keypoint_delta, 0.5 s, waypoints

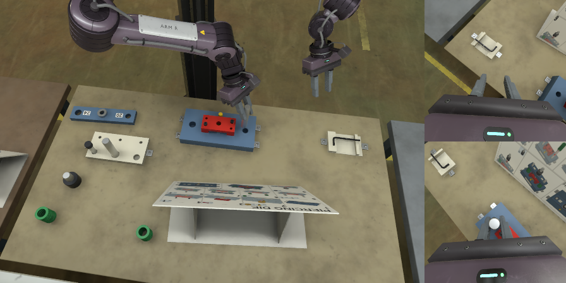R 104 756 498, 32 89 -32, -70 -1 -72, 19. L 357 749 583, 22 86 -45, -90 0 -43, 40. Base. Camera 902, 0 89 47, 100 1 0

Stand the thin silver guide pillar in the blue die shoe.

R505524499494500497524501521 L499500500 B500500500
